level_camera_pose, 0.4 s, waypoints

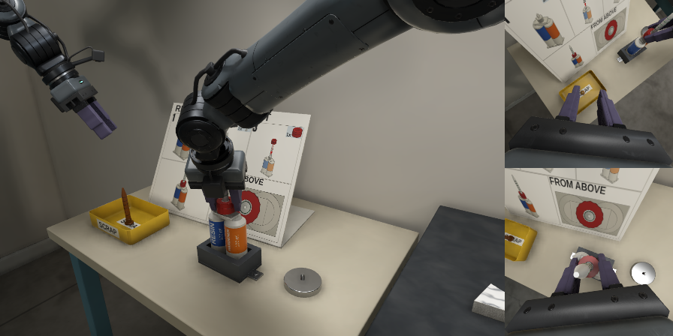R -61 293 589, 6 87 49, 99 0 -12, 35. L -334 183 750, 50 86 6, 12 0 -99, 34. Base. Camera 1234, -1 36 93, 100 4 0
R485573397506587549599500488035 L416546438550586506512500401034 B500500500

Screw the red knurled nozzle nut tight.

R485574398540587531560500420000
